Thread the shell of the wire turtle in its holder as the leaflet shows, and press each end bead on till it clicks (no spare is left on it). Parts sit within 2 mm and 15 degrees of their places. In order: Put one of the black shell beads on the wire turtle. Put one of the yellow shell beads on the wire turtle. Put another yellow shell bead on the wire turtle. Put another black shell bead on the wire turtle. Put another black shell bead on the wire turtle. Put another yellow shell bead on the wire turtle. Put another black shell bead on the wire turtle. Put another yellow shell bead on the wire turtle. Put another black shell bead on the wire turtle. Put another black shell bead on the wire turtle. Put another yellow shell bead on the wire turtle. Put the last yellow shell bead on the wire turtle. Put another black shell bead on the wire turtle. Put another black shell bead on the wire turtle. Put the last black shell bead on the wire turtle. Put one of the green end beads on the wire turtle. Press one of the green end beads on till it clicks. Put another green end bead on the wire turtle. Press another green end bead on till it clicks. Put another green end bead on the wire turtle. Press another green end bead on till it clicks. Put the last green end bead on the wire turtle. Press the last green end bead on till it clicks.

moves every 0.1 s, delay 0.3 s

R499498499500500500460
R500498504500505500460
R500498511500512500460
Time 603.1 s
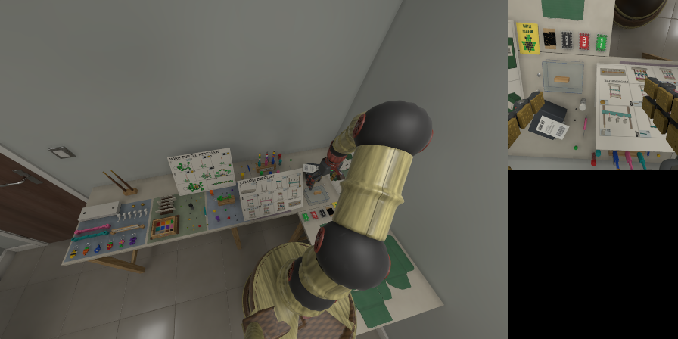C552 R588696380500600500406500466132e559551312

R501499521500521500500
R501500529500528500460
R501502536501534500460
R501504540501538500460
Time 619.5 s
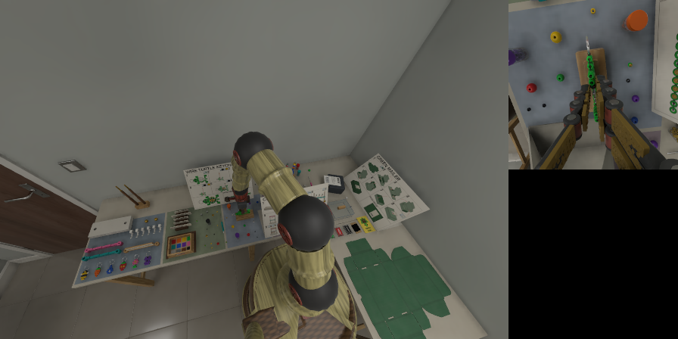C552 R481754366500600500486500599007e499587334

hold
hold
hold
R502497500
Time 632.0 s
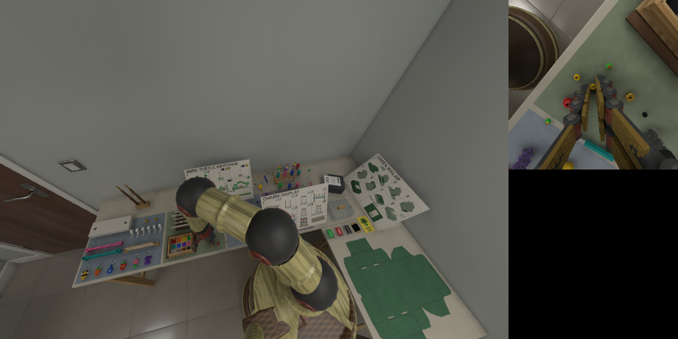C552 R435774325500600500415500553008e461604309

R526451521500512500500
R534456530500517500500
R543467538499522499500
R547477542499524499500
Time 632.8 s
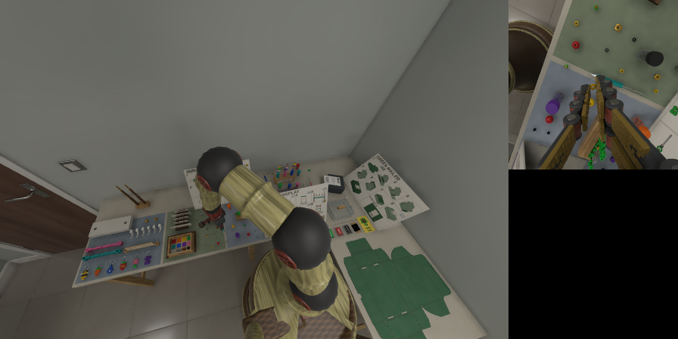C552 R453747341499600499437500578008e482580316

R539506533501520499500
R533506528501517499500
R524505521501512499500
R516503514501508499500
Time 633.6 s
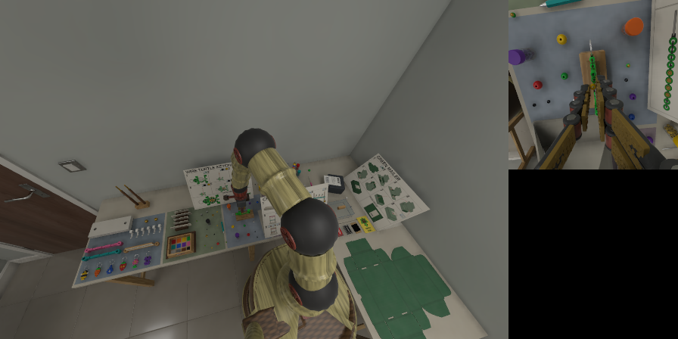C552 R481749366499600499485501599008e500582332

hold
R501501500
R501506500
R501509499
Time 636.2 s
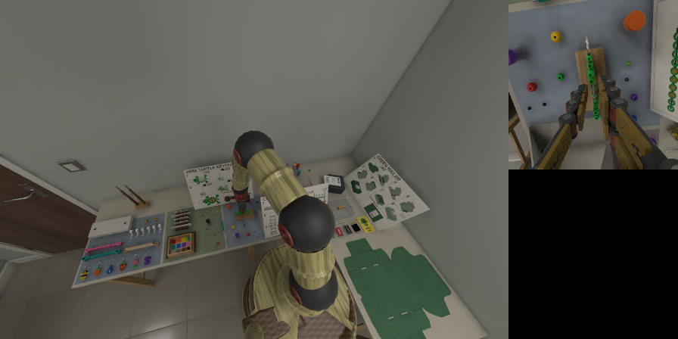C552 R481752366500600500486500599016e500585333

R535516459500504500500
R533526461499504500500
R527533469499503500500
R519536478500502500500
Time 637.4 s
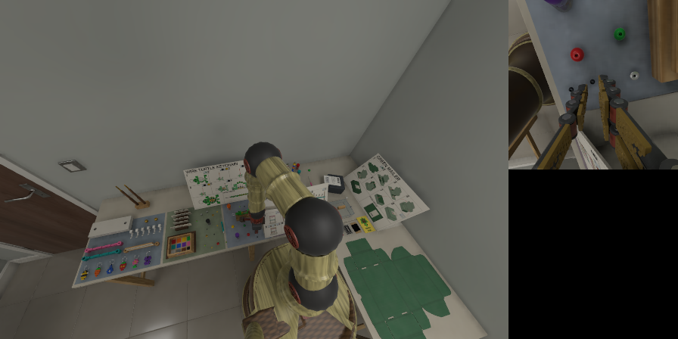C552 R502769341500600500495500600016e506595334

R501512498
R502513498
R501508499500500500500
R501503499
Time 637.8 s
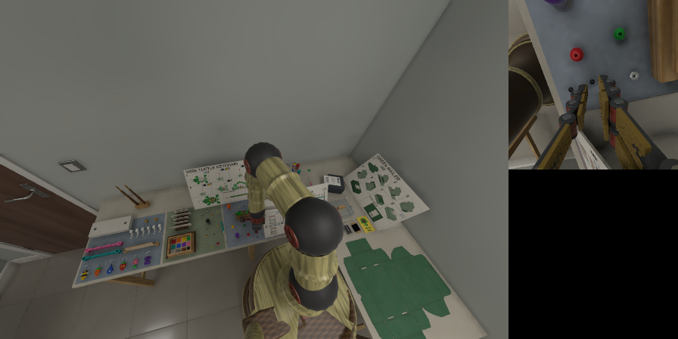C552 R502770342500600500495500600016e506596334

R501501498500500500492
hold
hold
hold
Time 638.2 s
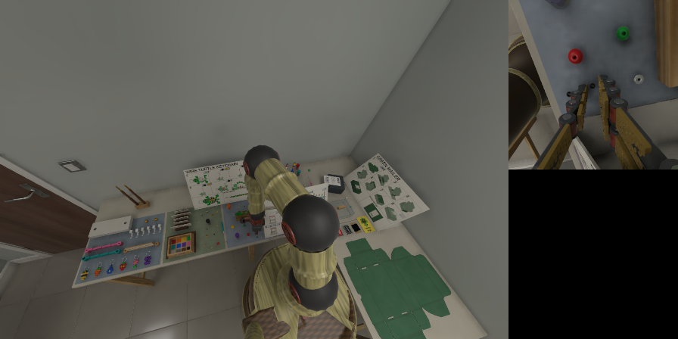C552 R502773341500600500495500600016e505600335

hold
R502501498500500500496
hold
hold
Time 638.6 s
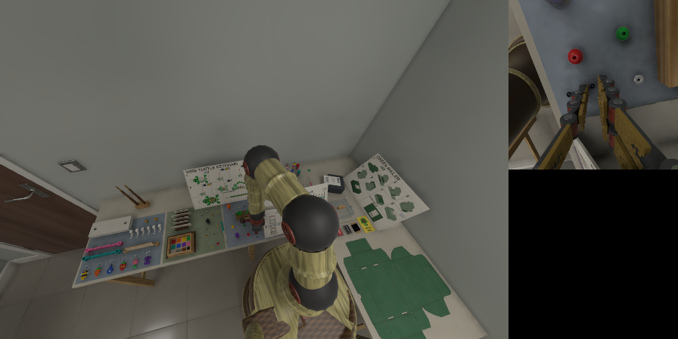C552 R502774341500600500495500600010e505600335

R502500499499500500497
Re495502509
Re494502509
R501500498500500500500
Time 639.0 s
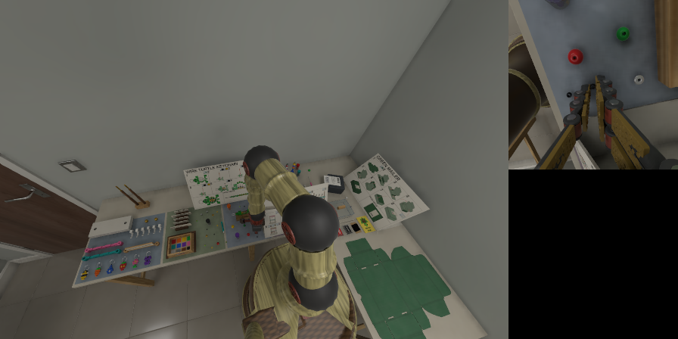C552 R502774341500600500495500600007e505600335

hold
hold
hold
hold
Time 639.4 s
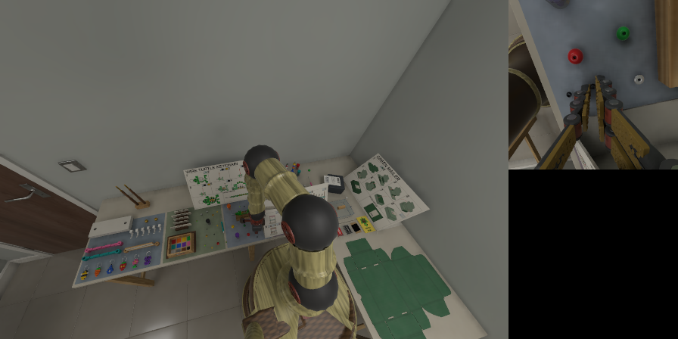C552 R502774341500600500495500600007e505600336

Re486502525
hold
hold
hold
Re483503532
Re483502532
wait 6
R500490500
R499478502
R495463508500499500500
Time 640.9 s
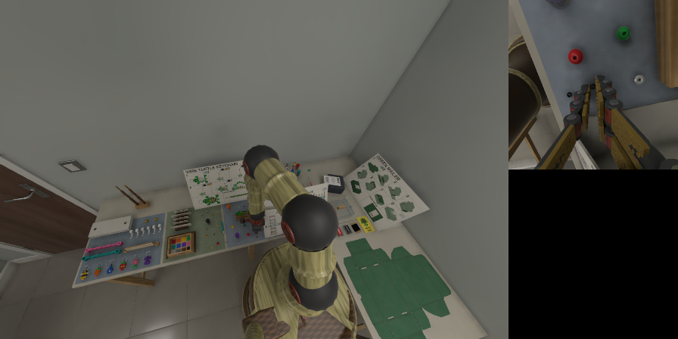C552 R502774341500600500495500600007e505600336

R491455511
R483453522500498500500
R478458528500497500500
R479472527500497500500
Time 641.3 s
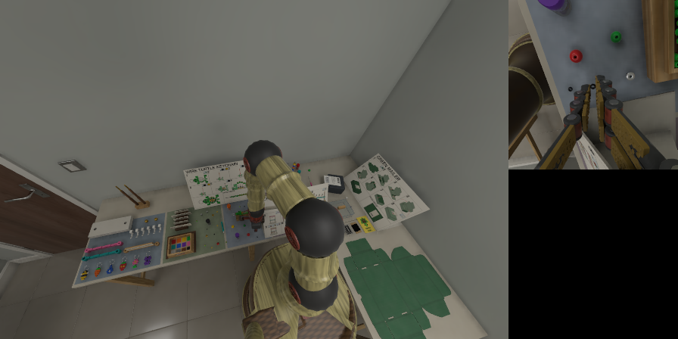C552 R501764343500600500495500600007e506593333

R484485520499498500500
R488494515499498500500
R489494516
R488495516500499500500
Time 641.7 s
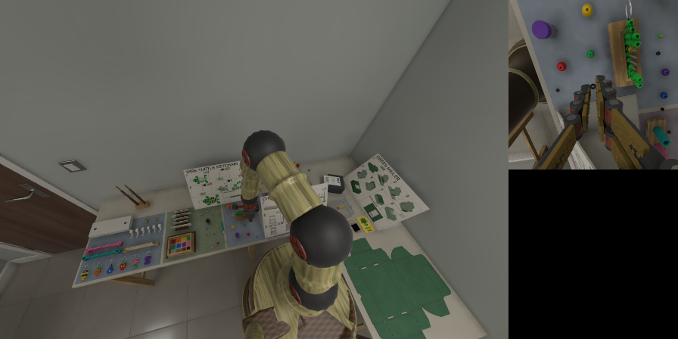C552 R493750353500600500491500600007e506580328

R484497520501498500500
R480499524501497500500
R483500521
R490500514
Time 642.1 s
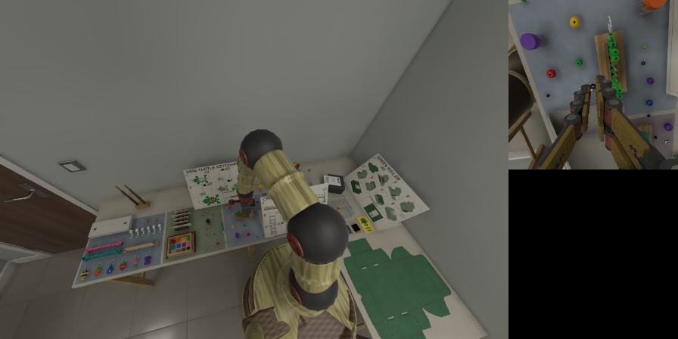C552 R488749359501600499489501599007e504580329

R497499506
hold
hold
R501499499
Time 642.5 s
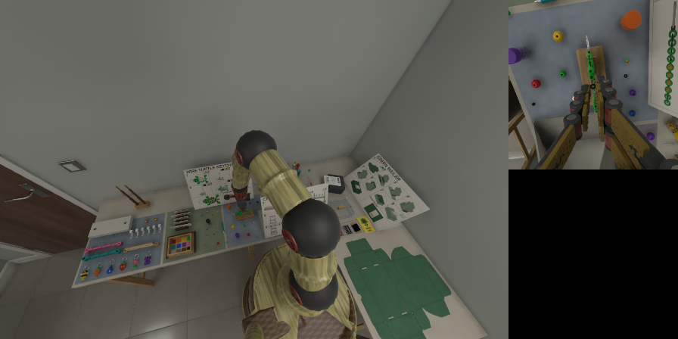C552 R482749367501600500487501599007e501583331

hold
hold
hold
hold
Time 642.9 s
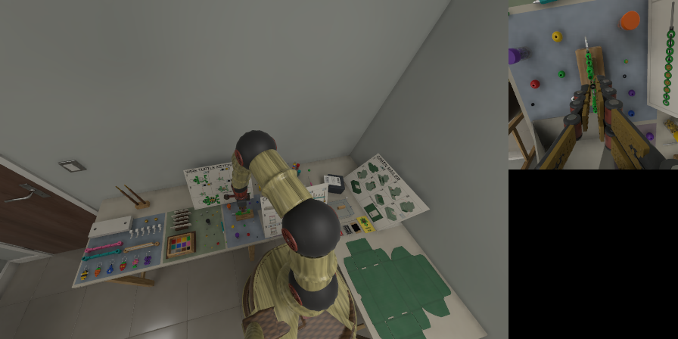C552 R481749367501600500487500599007e501583332

R502503499
R502507498
R501509497
R500507497
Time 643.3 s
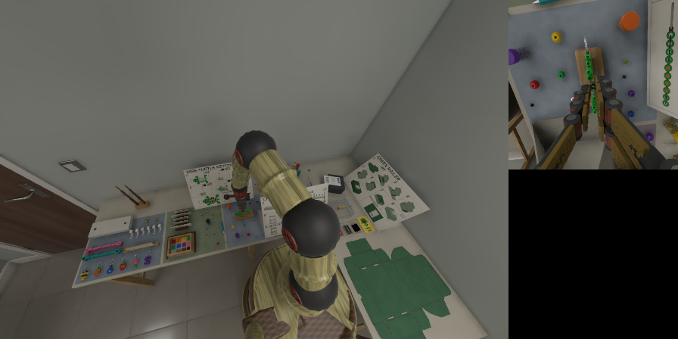C552 R481749367501600500487500599007e501583331

R500505498
R501505499
hold
hold
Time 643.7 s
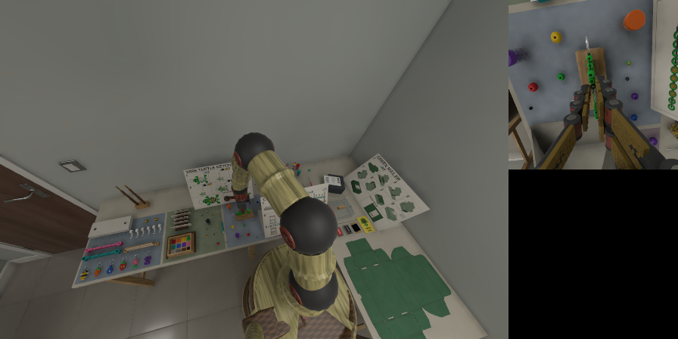C552 R481753366501600500487500599007e500586333

hold
hold
R501499499500499500509
hold
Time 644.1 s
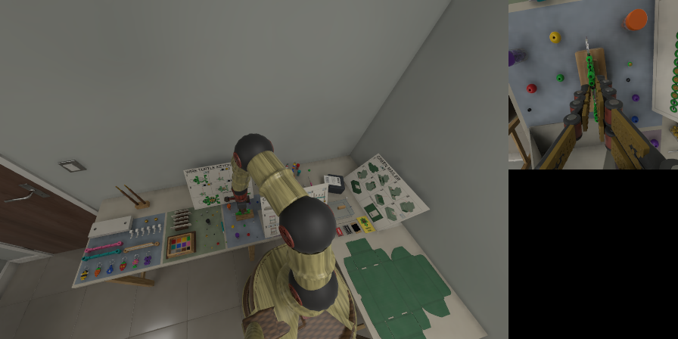C552 R481755366501600500487500599007e499587333

hold
R501498500
hold
hold
hold
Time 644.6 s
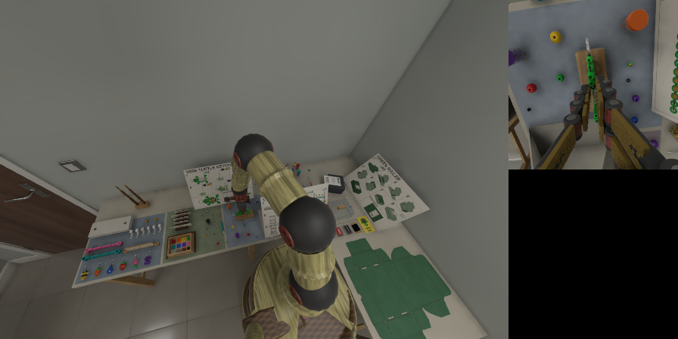C552 R481755366501600500486500599007e499587333

hold
R501497499
R501488499
R503480497
R510478488
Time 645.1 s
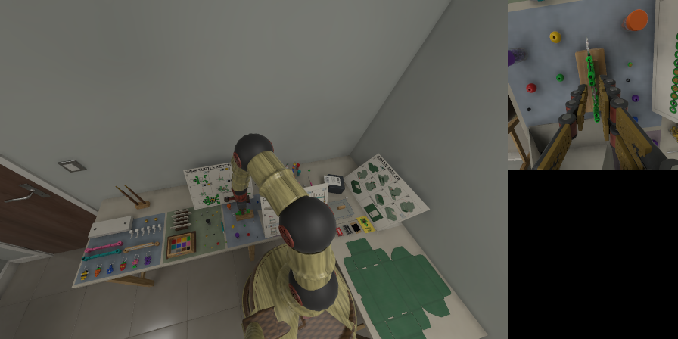C552 R481755366501600500486500599016e499587333

R520485474500499500500
R527493464500497500500
R531500460499497500500
R534508456499497500500
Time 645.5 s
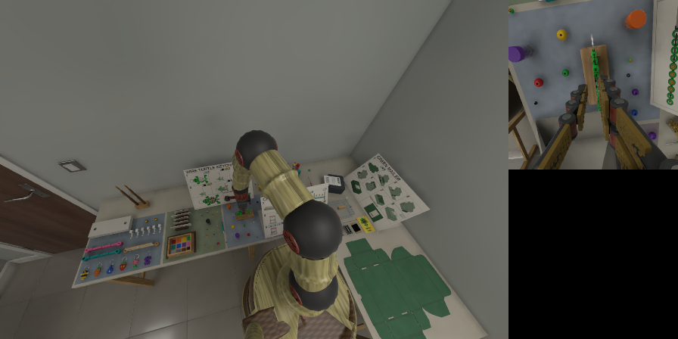C552 R484748363501600500486500599016e501582330

R534515455500497500500
R532523458500496500500
R526528465
R519532475499498500500
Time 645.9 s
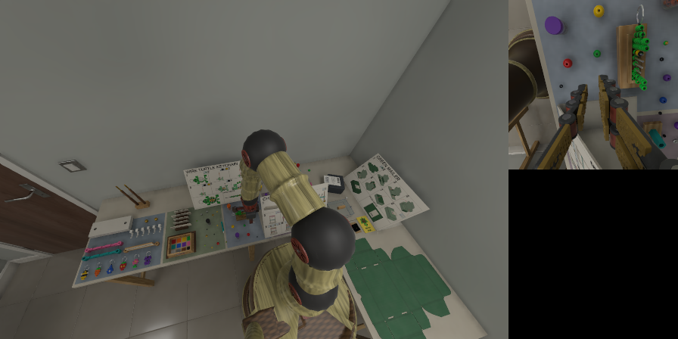C552 R495750347500600500482500598016e506578326

R513532484
R507526491
R504517496
R501507499501500500500
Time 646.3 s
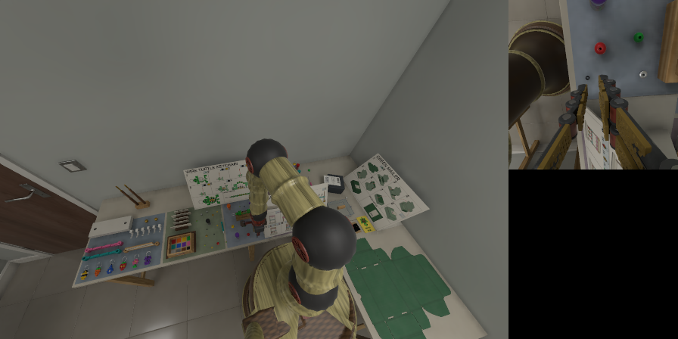C552 R504762335500600499478501598016e508587328

Re514507469
R501499499
Re515504468
Re515504468
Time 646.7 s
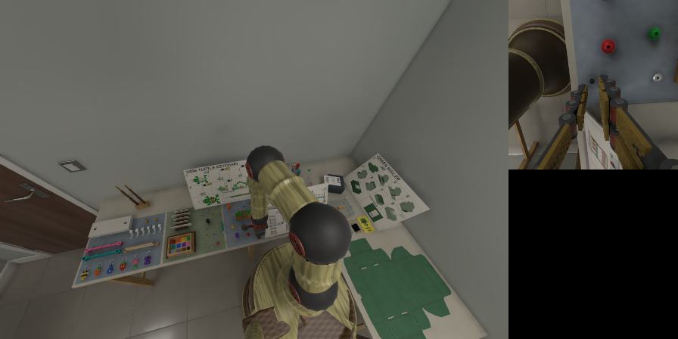C552 R506769333500600500478501598016e507595330

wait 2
R502506498
R502512498
R501513498
R500508501
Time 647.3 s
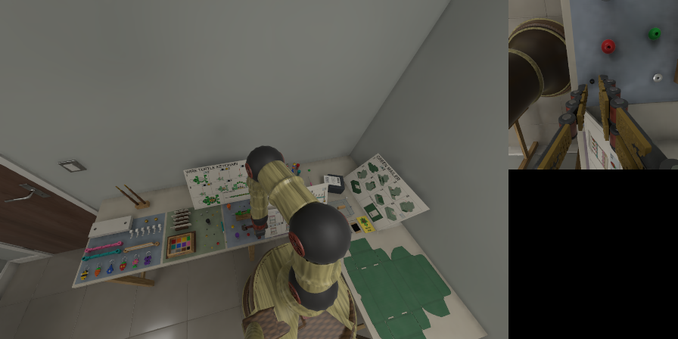C552 R506769333500600500478500598016e507595330

R501503499
hold
hold
R501500499500500500492
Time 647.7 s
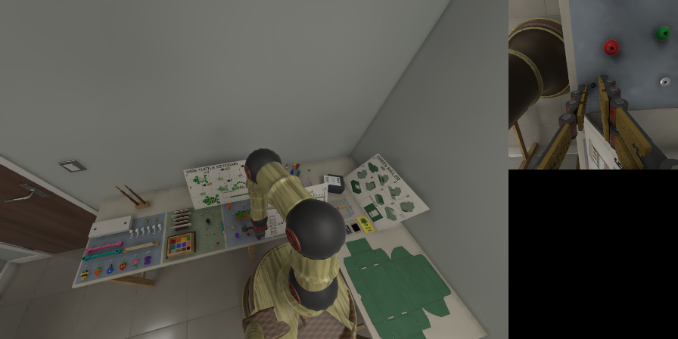C552 R506773333501600500478501598016e506600331

hold
hold
hold
R502500499
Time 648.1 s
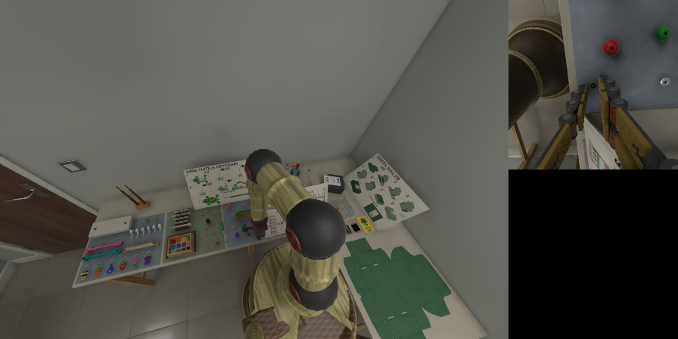C552 R506773333500600500478500598016e506600332

R502500499500499500497
hold
hold
hold
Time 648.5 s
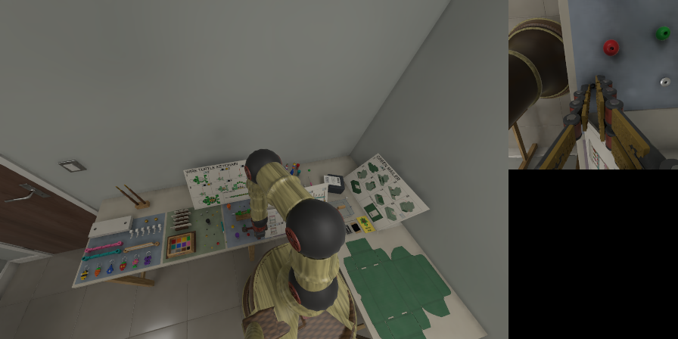C552 R506774333500600500478500598008e506600332

hold
Re495501505
Re491501513
Re488502521
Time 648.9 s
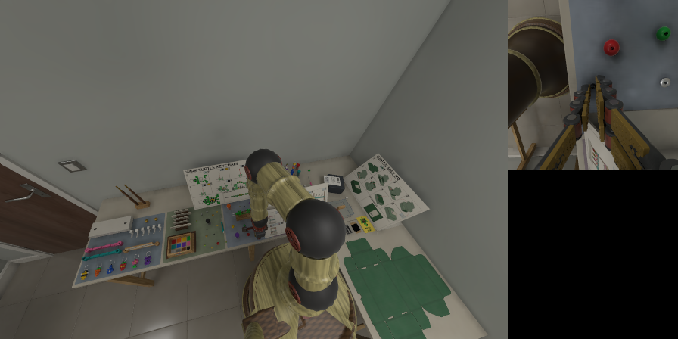C552 R506774333500600500477500597007e506600332

Re485502527
Re484503530
Re482503533
Re482504534
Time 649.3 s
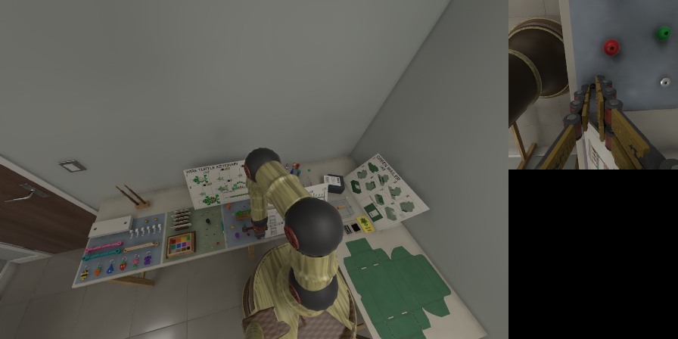C552 R506774333500600500477500597007e506600333

Re482503534
Re481503535
Re481503535
Re481503536
Re481504536
Re481504536
Re481504536
Re481504536
Re481504536
Re481504536
Re481504536
R501496499
R501485500
R499470503
R494456510
R488451520
R479454534
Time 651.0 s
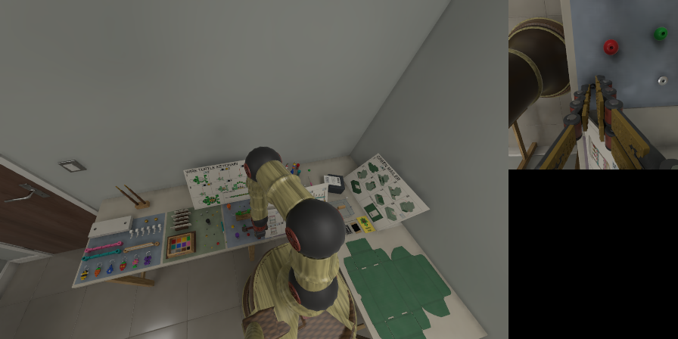C552 R506770333500600500477500597007e506598332

R473464543
R474478541
R479490533
R483495528
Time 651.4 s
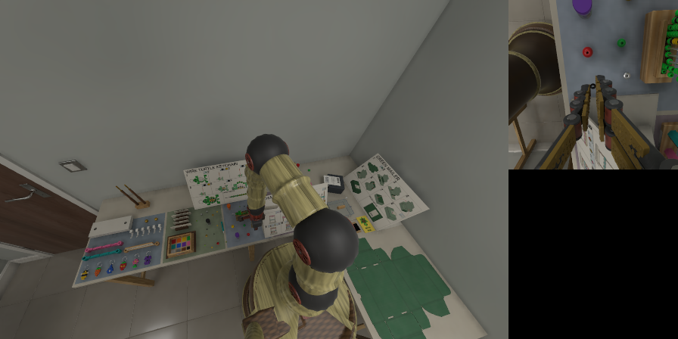C552 R499752343500600501478499597007e507582327

R482496530
R481498533
R482500529
R487501522
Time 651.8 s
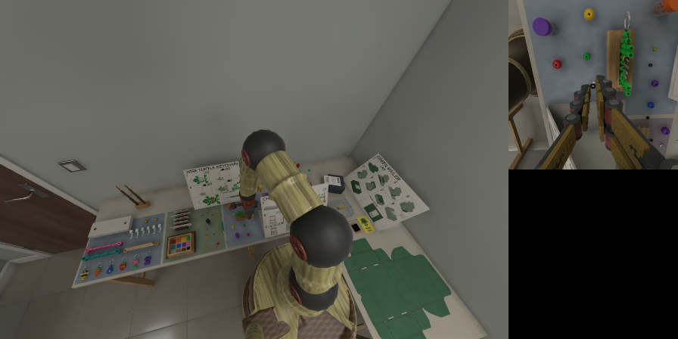C552 R491748356501600500478501597007e506579327

R493500511
hold
hold
hold
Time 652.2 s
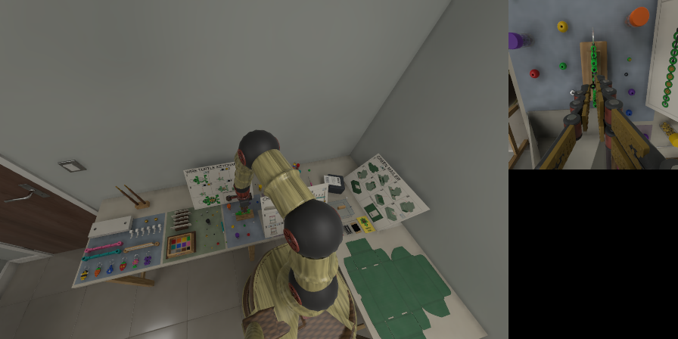C552 R484749367501600499478501597007e503583331

hold
R501499500
hold
hold
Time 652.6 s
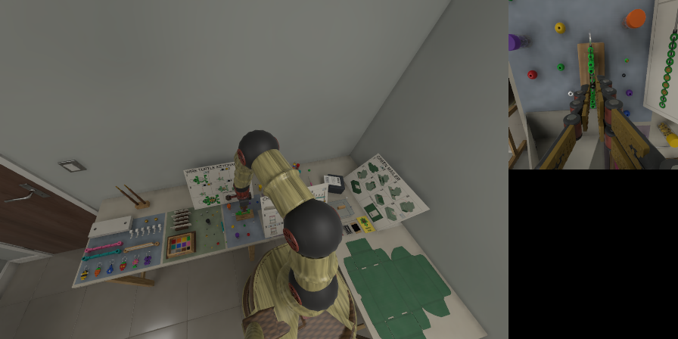C552 R483749368501600500477500597007e502583332

R501503499
R501507499
R502507498
R502504499
